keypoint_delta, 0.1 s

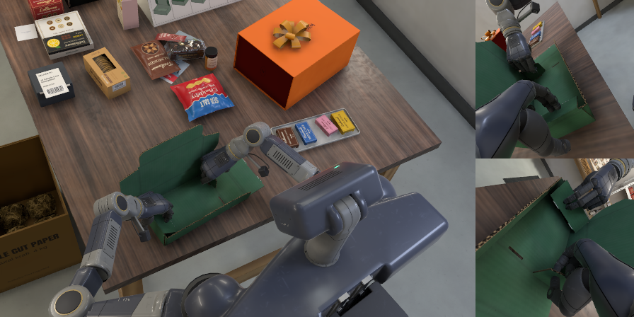R 57 1464 932, -21 95 21, -80 -4 -60, 0, tips 16 37 105, 19 51 107, 7 45 62, -10 43 56, -22 42 51. L -89 1437 757, 6 100 5, -77 7 -64, 53, tips 13 -4 124, 23 -69 125, 6 -75 128, -10 -40 66, -22 -39 60. Base. Camera 1496, 8 82 57, 100 -10 0

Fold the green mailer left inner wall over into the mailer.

R499507501502501498502501498t505522485i505479482m500500501r500500500l500500500 L500501501502499503495500497t502497500i501500500m500503497r500500501l501500500 B500500500
